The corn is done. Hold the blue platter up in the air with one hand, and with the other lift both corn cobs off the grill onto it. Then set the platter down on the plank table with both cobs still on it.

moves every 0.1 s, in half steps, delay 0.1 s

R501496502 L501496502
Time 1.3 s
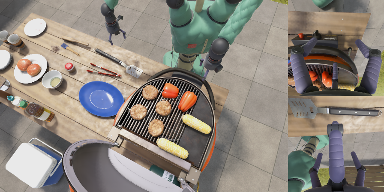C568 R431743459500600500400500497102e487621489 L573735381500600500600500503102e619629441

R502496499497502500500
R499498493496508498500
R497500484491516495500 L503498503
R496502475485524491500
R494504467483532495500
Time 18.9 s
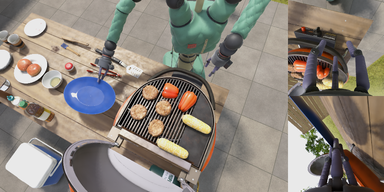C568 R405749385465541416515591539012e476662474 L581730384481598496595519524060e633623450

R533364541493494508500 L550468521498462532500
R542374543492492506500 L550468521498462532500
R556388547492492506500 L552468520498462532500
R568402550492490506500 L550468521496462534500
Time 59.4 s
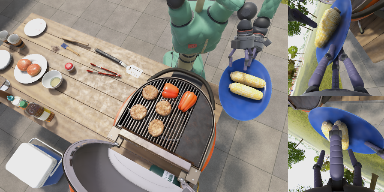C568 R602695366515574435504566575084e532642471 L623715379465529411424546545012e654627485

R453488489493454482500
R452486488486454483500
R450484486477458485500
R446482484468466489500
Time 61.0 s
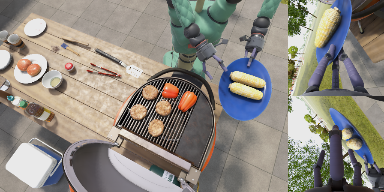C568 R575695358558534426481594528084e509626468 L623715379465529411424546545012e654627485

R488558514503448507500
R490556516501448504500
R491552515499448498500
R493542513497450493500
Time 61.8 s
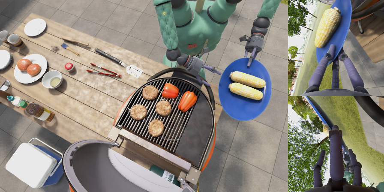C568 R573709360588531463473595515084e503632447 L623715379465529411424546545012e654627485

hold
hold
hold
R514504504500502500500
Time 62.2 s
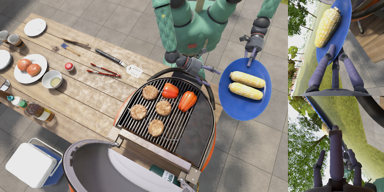C568 R573709361588530464473595514084e503633447 L623715379465529411424546545012e654627485

R529508505500506500500
R551516506502508499500
R562518501502510499500
R565520494502508499500
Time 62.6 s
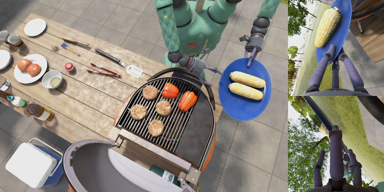C568 R579712361587530462474595516084e506633445 L623715379465529411424546545012e654627485

R564520487
R556516483
R547514482
R532508489
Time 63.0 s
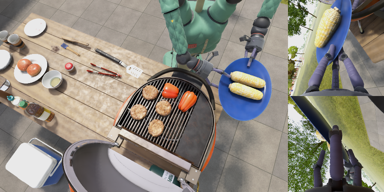C568 R589715358587530460475595517084e511636441 L623715379465529411424546545012e654627485

hold
hold
hold
hold
R500496503500500500460
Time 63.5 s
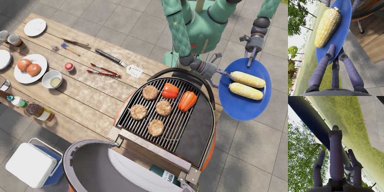C568 R591716357587530460475595517084e512637440 L623715379465529411424546545012e654627485

R500496503500500500460
R500496503500500500460
R498496504499500498460
R497496503499500498460
R497496503500500500460
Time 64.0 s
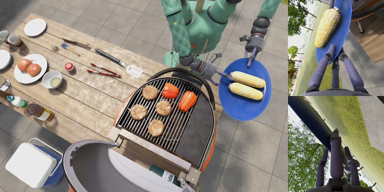C568 R591716357587530460475595517043e512637440 L623715379465529411424546545012e654627485

R498496501500500500460
R500496503500500500460
hold
hold
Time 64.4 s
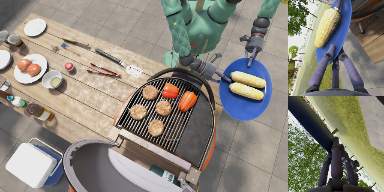C568 R591716357587530461474595517014e512637439 L623714379465527410424548544012e654627485

hold
hold
hold
hold
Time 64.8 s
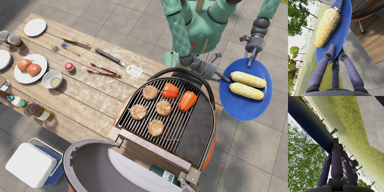C568 R591716357587531461473595517013e512637439 L623714379465527410424547544012e654627485

L497492505489500506540
L498492507491500505540
L498492507491502505540
L498492504491502505540
L498494504489502506540
L497496505491500505540
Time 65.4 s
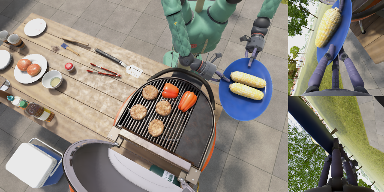C568 R591717358586533462473594520013e512637439 L623713378465525410424548543024e654627485

L493504508495500504540
L496504508498500501538
hold
hold
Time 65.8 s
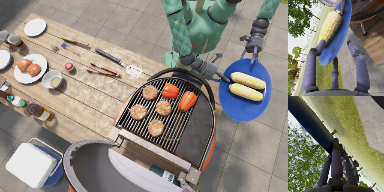C568 R591717357585534460472594519013e513636440 L623714379464523409423548542080e654628484

hold
hold
L502496512
R498488501494500489500 L506492523
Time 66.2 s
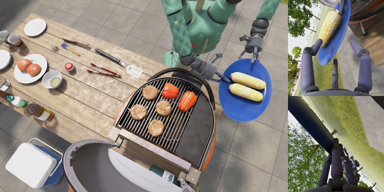C568 R591717357585534460472594519013e513636440 L623714379464523409423548542080e654628484

R498488501493500488500 L515486544
R497488503492500486500 L524480568
R498490504492500486500 L532476587
R498488504492500486500 L536472596
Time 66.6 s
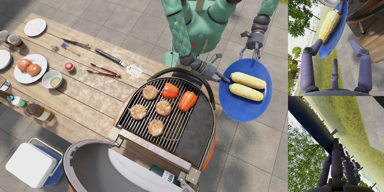C568 R591717357586531460474595517013e513637439 L626712388464523409423548542080e653625492

R500488503492500486500 L533474592
L527478576
R498490501 L517486553
L509490531
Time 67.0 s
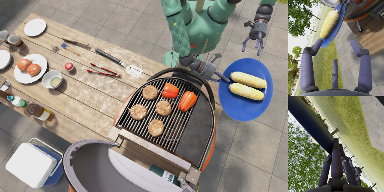C568 R591716357587529459476596516013e512637439 L631709400464523409423548542080e649621503

hold
hold
hold
hold
R485490510495504491500
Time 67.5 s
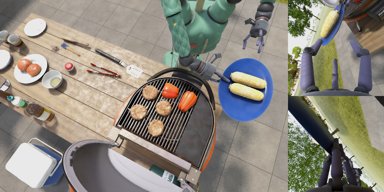C568 R591716357587529459476596516013e512637439 L632708402464523409423548542080e648621505

R467490516497508493500
R440490528497516493500
R416488536495522494500
R390488548495528494500
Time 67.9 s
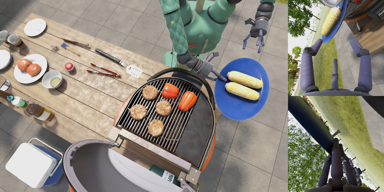C568 R584716360583529453477596518013e509635444 L632708402464523409423548542080e648621505

R369490557495534494500
R355490562493536495500e451480601
R351490566495538497500e456478605
R349490567495538497500e463480604
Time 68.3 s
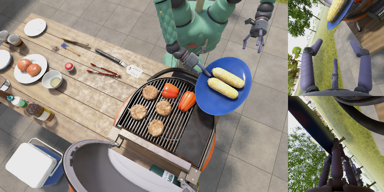C568 R562716369572529437480596522013e501630460 L631708402464523409423548542080e648621504

R349492567495540497500
R349492567493540498500
R349492567493540498500
R347490569493540498500
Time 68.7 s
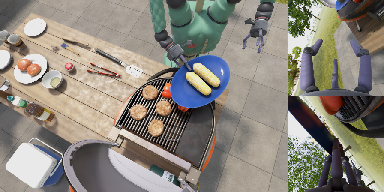C568 R538716379556531423484595527013e498626477 L631708402464523409423548543080e648621504

R346490567493540498500
R346490567493540498500
R349490567493540501500
R347490569493540501500
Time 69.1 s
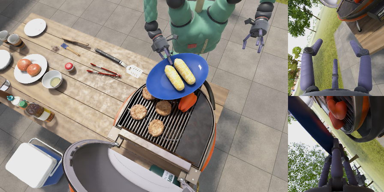C568 R513716390538531413490595530013e499623489 L631708402464523409423548542080e648621504

R347490569493540501500e518494535
R347490569493540501500
R346490567491540502500
R347492561491542502500
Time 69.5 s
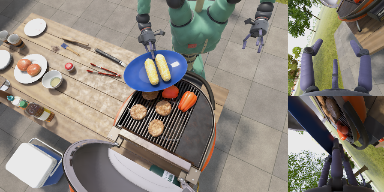C568 R489716401517532407495595532013e502621495 L631708402464523409423548542080e648621504

R345492556491542502500
R345494543491542502500
R343496531493544503500
R342498517493544503500
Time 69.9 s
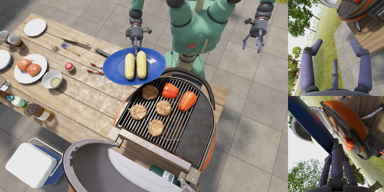C568 R464716408494533406502594533013e501621494 L631708402464523409423548542080e648621504

R342500504491546502500
R341502487490546503500
R343506474490546503500
R353516464491544505500
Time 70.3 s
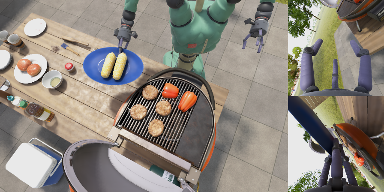C568 R439718407470533411510594532013e494624490 L631708402464523409423548542080e648621504

R368526460491542505500
R388544456491538505500
R407558457491534505500
R431578458492528506500
